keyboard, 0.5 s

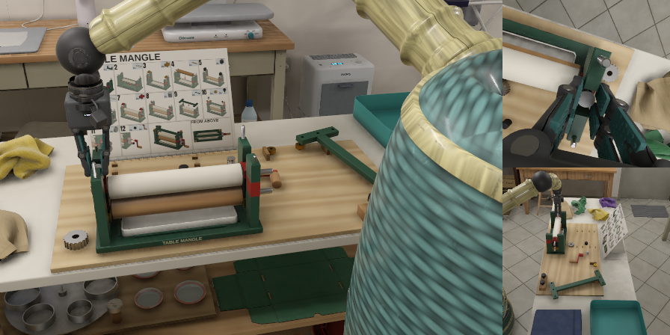R -306 511 923, -1 100 0, -97 -1 -23, 20. Base. Camera 706, 1 49 87, 100 -2 0

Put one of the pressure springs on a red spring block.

> f3 z10
